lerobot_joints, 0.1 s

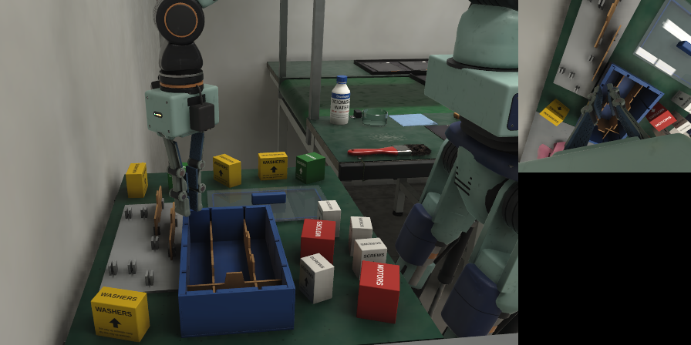R joints -12 51 -1 91 2 38 55, 566 106 870, 0 1 -100, -72 -70 -1, 13. Torso joints 430. Camera 530 822 1217, -10 -92 -39, -99 11 0
{"j1.pos": -11.8, "j2.pos": 51.2, "j3.pos": -1.3, "j4.pos": 90.6, "j5.pos": 2.3, "j6.pos": 38.0, "j7.pos": 55.0, "grip.pos": 9, "t1.pos": 430.3}

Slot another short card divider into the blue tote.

{"j1.pos": -10.4, "j2.pos": 52.6, "j3.pos": -5.6, "j4.pos": 87.5, "j5.pos": 6.8, "j6.pos": 40.1, "j7.pos": 64.3, "grip.pos": 9, "t1.pos": 430.3}
